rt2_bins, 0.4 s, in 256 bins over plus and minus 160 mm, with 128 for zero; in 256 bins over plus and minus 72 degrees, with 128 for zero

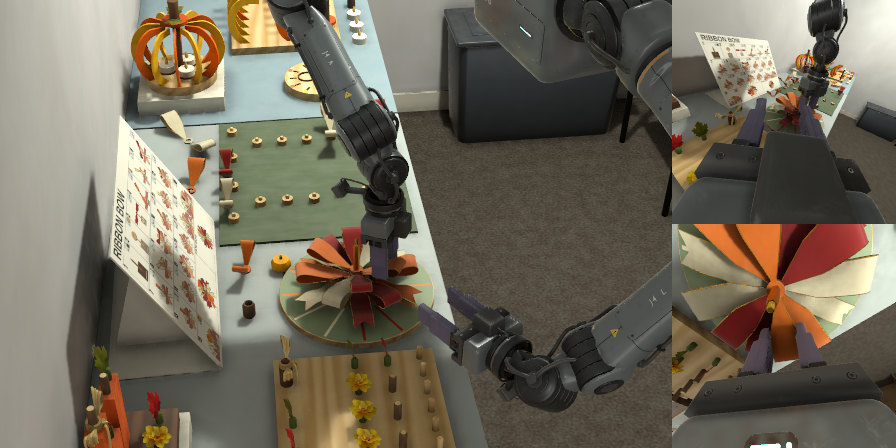R 293 4 82, -2 2 -100, -69 -73 0, 34. L 317 284 221, 33 -95 -1, -95 -33 -1, 49. Base. Camera 838 1339 1255, -26 -76 -60, -94 34 -2

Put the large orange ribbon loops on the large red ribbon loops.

0 128 128 128 128 128 128 121 128 128 128 128 128 128 122 128 128 128
